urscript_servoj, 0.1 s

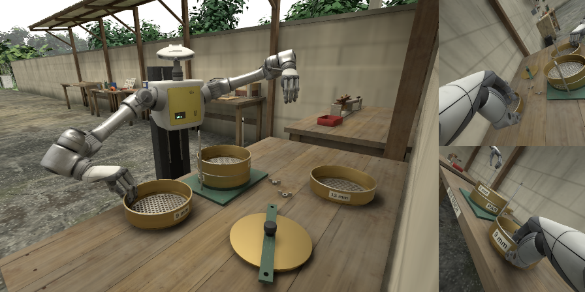R joints 23 60 8 78 107 -75 -55, 646 -524 35, 29 34 -89, 58 68 45, 0, tips 17 43 134, 25 60 135, 6 56 135, -11 57 132. L joints 94 71 -72 104 96 -46 16, 713 168 283, 18 -17 -97, -71 66 -25, 27, tips 15 -29 134, 24 -73 135, 6 -72 135, -12 -73 131. Torso joints 554. Base. Camera 1340 -701 424, -75 58 -32, 62 78 -2
servoj([0.3992, 1.0517, 0.1426, 1.3629, 1.8710, -1.3009, -0.9564]) # right
rq_move(255) # right
set_thumb([0.017, 0.043, 0.134]) # right
set_index([0.025, 0.060, 0.135]) # right
set_middle([0.006, 0.056, 0.135]) # right
set_ring([-0.011, 0.057, 0.132]) # right
servoj([1.6433, 1.2334, -1.2556, 1.8205, 1.6671, -0.8011, 0.2870]) # left
rq_move(188) # left
set_thumb([0.015, -0.029, 0.134]) # left
set_index([0.024, -0.073, 0.135]) # left
set_middle([0.006, -0.072, 0.135]) # left
set_ring([-0.012, -0.073, 0.131]) # left
set_torso([0.554])
set_base([0.000, 0.000, 0.0000])

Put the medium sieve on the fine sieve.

servoj([0.4151, 1.0827, 0.1582, 1.3995, 1.8836, -1.3118, -0.9013]) # right
set_thumb([0.020, 0.071, 0.121]) # right
set_index([0.022, 0.045, 0.128]) # right
set_middle([0.006, 0.048, 0.131]) # right
set_ring([-0.011, 0.052, 0.129]) # right
servoj([1.6427, 1.2358, -1.2553, 1.8228, 1.6670, -0.8002, 0.2872]) # left
rq_move(187) # left
set_middle([0.006, -0.073, 0.135]) # left
set_base([0.000, 0.000, -0.0002])
